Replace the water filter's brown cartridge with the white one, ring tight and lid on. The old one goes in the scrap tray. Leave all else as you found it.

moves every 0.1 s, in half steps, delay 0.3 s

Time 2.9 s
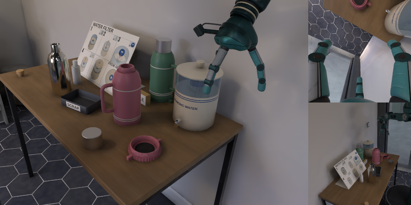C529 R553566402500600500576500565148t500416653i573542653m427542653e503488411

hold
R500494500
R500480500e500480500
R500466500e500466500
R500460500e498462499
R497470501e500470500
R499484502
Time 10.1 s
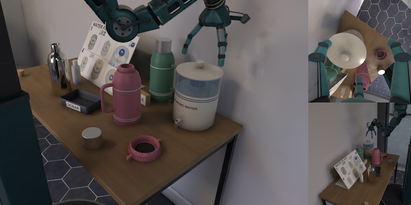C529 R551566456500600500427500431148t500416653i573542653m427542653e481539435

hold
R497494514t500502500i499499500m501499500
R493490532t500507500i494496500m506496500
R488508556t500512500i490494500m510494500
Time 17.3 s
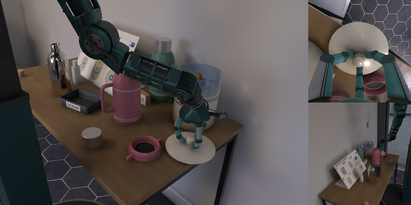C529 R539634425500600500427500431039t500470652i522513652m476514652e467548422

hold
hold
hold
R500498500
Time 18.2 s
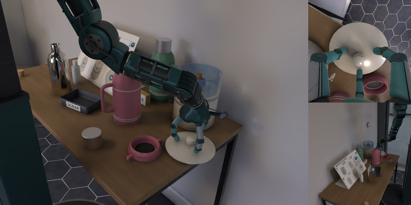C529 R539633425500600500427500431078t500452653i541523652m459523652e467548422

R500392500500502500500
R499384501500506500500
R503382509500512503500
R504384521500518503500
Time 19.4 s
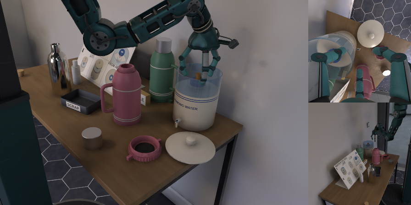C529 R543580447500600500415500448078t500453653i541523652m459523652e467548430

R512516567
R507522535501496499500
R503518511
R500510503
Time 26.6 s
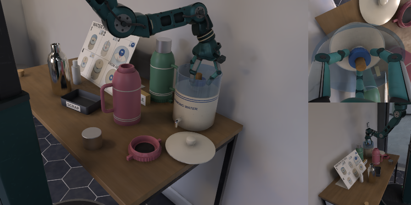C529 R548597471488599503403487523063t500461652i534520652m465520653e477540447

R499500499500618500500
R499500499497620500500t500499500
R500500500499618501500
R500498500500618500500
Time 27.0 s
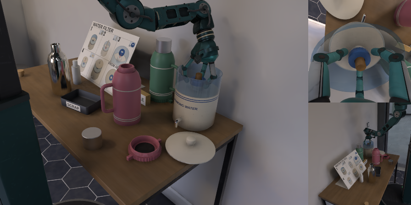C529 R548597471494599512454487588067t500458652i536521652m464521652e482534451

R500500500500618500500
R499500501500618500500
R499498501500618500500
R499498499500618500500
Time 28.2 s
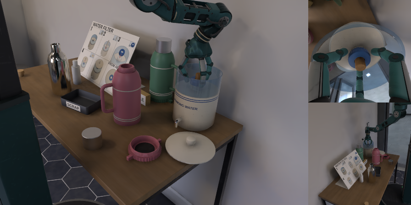C529 R548597471511599493587487452068t500457652i536521652m464521652e496521448

R500502500501618499500
R500502500500618500500
R500500500500618500500
R500500500501618499500
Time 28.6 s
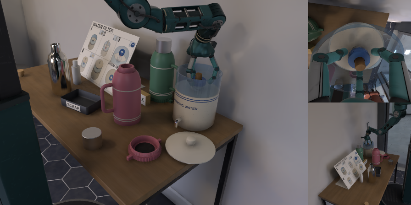C529 R548597471502599487520487403068t500457652i536521652m464521652e488532444

R500500500501614499500
R500500500500594500500
R501500501499568499500
R500500500499538499500
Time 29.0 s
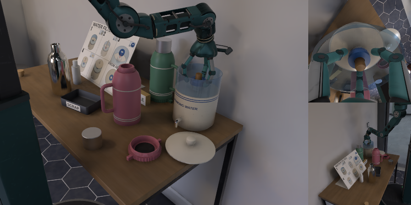C529 R548597471492599490440487421068t500457652i536521652m464521652e480539443

hold
R499500501
hold
hold
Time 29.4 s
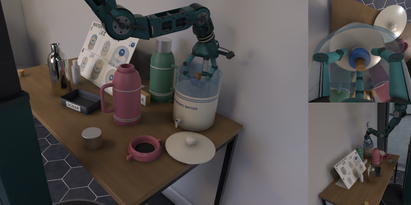C529 R548597471489599494413488453068t500457652i536521652m464521652e477541444

hold
Rt500505500i495497500m505497500
R500500500500498500500t500511500i491495500m509495500
Rt500504500i495497499m505497499
R500500500500494500500t500512497i484491495m516491495
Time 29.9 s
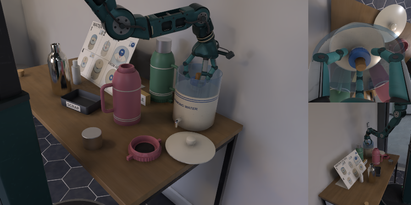C529 R548597471489599494413488453067t500458652i536521652m464521652e477541444

R500500500500482500500t500521492i473484487m528484487
R500500500500464500500t500527489i466480482m534480482
R500498500500430500500
R499498501500400500500m532482483
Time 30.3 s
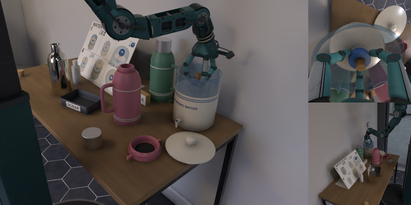C529 R548597471490599493415488449054t500464652i530518652m470518652e477541444

R500498500501384501500t500525490i468481483m531482483
R499498499500380503500i469482483
R499498499500380500500m530482484
R499498499500380500500
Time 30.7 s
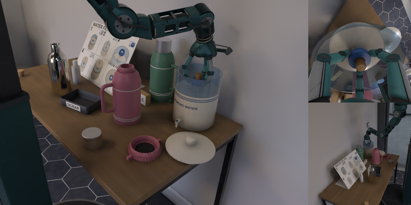C529 R548597471495599489454488412052t500465651i530517652m471517652e479539443

R499498499499380501500
R499498499499380501500
R500498497499380501500
R500498497499380501500
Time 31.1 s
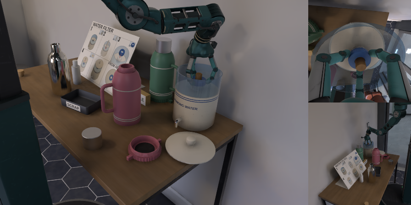C529 R548597471505599489537488408052t500465651i530517652m471517652e487533443

R500498497499378501500
R501498499500380500500
R501498499499380499500
R501498499499380499500
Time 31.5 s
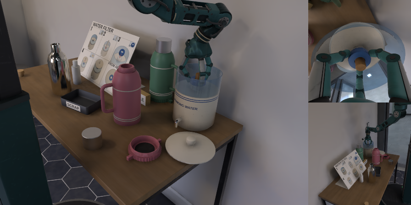C529 R548597471512599496594488469052t500465651i530517652m471517652e496522448

R501498499499380499500
R501498499499380499500
R503498500499380499500
R503498500500380500500
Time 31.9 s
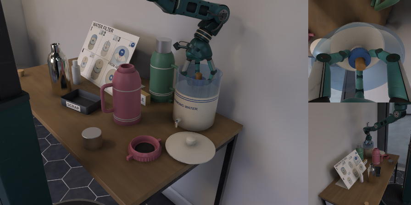C529 R548597471510599507585488552052t500465651i530517652m471517652e499514453

R503498500500380500500
R503498500501380499500
R501498501500380497500
R501498501500380497500
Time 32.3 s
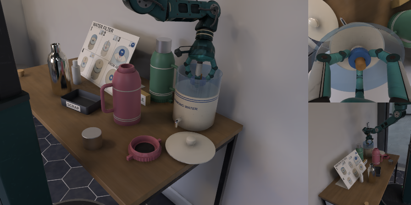C529 R548596471501599512515488598052t500465651i530517652m471517652e492523455

R501498501500380500500
R501498501500380500500t500524491i469481484
R501498501500380500500i469481484
R501498501501384499500i469481484
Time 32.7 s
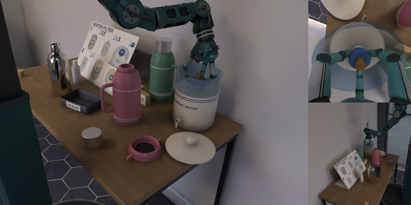C529 R548596471492599509435488575052t500465651i530517652m471517652e482534452

R501498501501404499500i470481484
R500498500500432500500i470481484
R500498500501464501500i470481484
R501498499501486501500i470481484
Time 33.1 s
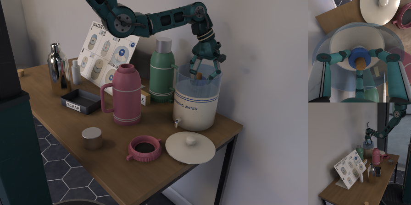C529 R548596471488599500401488502052t500466651i530517652m471517652e477540447

Ri470481484
Ri470481484
Rt500518494i477485490m523486490
Rt500506499i492495498m508495498
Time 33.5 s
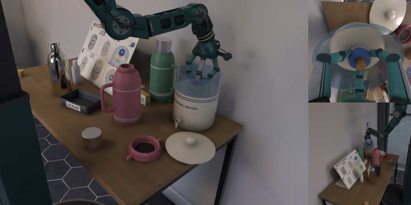C529 R548596471488599497403488478052t500466651i530517652m471517652e476541445

R500498500500502500500t500499500i501500500m499500500
R500498500500504500500t500499500
R500500500500508500500t500498500i501501500m499501500
R500500500499526501500t500498500i501501500m499501500
R500500500499550501500t500495500i504502500m496502500
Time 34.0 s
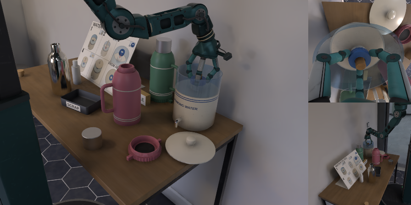C529 R548596471489599497403488479055t500464652i531518652m469518652e476541445

R499500499500580500500i505503500m495503500
R497502497500604500500i504502500
R499502499500616500500m498501500
R500500500500618500500
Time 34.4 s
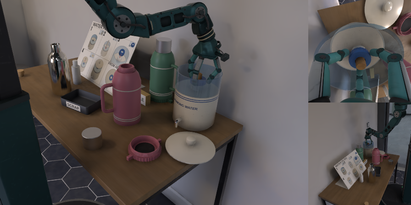C529 R548596471488599500401488504062t500460652i534519652m466519653e477540446

R500498500500618500500
R500500500499618501500t500499501
R500500500499618501500
R499498501499618501500
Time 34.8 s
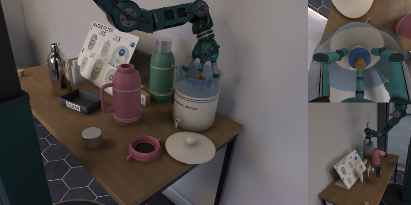C529 R548596471492599510436487576068t500458652i536521652m463521652e480536450

R497498500500618500500
R499498499500618500500
R499500499499618501500
R500498500499620501500
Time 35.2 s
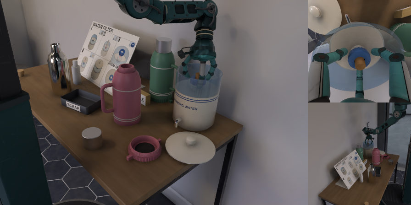C529 R548596471502599512515488598068t500457653i537521652m463521652e489527454

R500498500500620500500
R500500500500618500500
R500500500500618500500
R500500500501618499500
